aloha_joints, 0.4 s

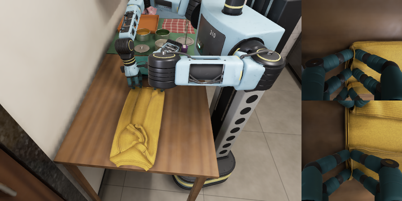R joints 102 43 -121 111 105 -60 -13, 393 -125 22, -16 18 -97, 32 94 12, 0, tips 18 -9 128, 19 5 126, -19 7 128, -19 -8 128. L joints 92 -8 -109 111 72 -82 14, 287 -86 23, 28 4 -96, 29 95 12, 0, tips 18 10 129, 19 -6 127, -19 -6 128, -19 8 128. Torso joints 644. Base. Camera 463 585 658, -13 -68 -72, -98 21 -2
[1.609, -0.136, -1.896, 1.933, 1.253, -1.424, 0.243, 0.00, 0.018, 0.010, 0.129, 0.019, -0.006, 0.127, -0.019, -0.006, 0.128, -0.019, 0.008, 0.128, 1.779, 0.747, -2.115, 1.936, 1.828, -1.056, -0.219, 0.00, 0.018, -0.009, 0.128, 0.019, 0.005, 0.126, -0.019, 0.007, 0.128, -0.019, -0.008, 0.128, 0.644, 0.000, 0.000, 0.000]

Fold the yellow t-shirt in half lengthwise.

[1.659, -0.117, -1.804, 1.961, 1.325, -1.485, 0.222, 0.00, 0.018, 0.002, 0.126, 0.019, 0.005, 0.122, -0.019, 0.006, 0.122, -0.019, -0.005, 0.122, 1.843, 0.788, -2.067, 1.973, 1.882, -1.137, -0.220, 0.00, 0.018, 0.010, 0.117, 0.019, -0.020, 0.108, -0.019, -0.023, 0.107, -0.019, 0.021, 0.108, 0.645, 0.000, 0.000, 0.000]
